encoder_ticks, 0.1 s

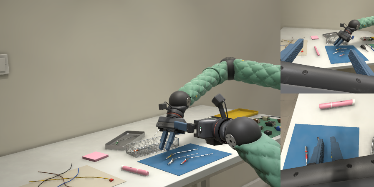R joints 101 61 -106 118 -89 38 -1, 753 -185 61, 37 57 -73, 84 -54 1, 17. L joints 37 51 -22 128 -87 39 -21, 686 154 233, 44 -90 -7, -90 -43 -11, 110. Torso joints 494. Camera 863 1308 534, -2 -99 -17, -100 3 -5
3196,2737,840,3390,1040,2483,2038,17,2464,2630,1795,3502,1054,2492,1812,110,494

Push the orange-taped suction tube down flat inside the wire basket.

3204,2746,839,3363,972,2493,2143,17,2463,2630,1795,3502,1054,2492,1811,110,494
